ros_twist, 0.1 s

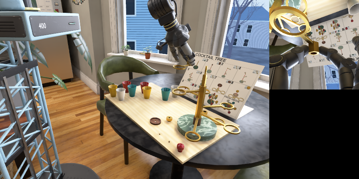R 686 259 308, 52 21 -83, -27 96 7, 17, tips 0 -23 175, 30 94 176, 0 18 177, -30 95 176. Base. Camera 531 -562 513, -11 91 -41, 99 12 -1

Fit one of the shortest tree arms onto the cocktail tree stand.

twist: {linear: {x: 0.052, y: -0.172, z: 0.096}, angular: {x: 0.02, y: 0.02, z: 0.61}}
gripper: {position: 0.003}
thumb: {thumb_x: 0.000, thumb_y: 0.000, thumb_z: 0.000}
index: {index_x: 0.000, index_y: 0.000, index_z: 0.000}
middle: {middle_x: 0.000, middle_y: 0.000, middle_z: 0.000}
ring: {ring_x: 0.000, ring_y: 0.000, ring_z: 0.000}
cmd_vel: {linear: {x: 0.000, y: 0.000}, angular: {z: 0.00}}
